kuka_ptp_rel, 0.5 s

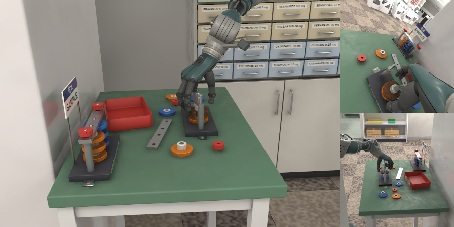R joints 67 39 -99 108 36 -47 51, 487 2 71, -1 0 -100, 79 62 -1, 72, tips 15 3 125, 24 90 126, 6 90 126, -10 40 66, -22 39 60. Torso joints 825. Camera 451 920 406, 12 -92 -37, -99 -12 -3

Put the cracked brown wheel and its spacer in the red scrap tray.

PTP_REL {A1 -0.69, A2 -0.35, A3 -0.03, A4 -0.94, A5 -0.53, A6 0.58, A7 -0.09}
GRIP(64.9)
SET_thumb({thumb_x -0.1, thumb_y 2.9, thumb_z 0.0})
SET_index({index_x 0.0, index_y -3.7, index_z 0.0})
SET_middle({middle_x 0.1, middle_y -4.6, middle_z 0.0})
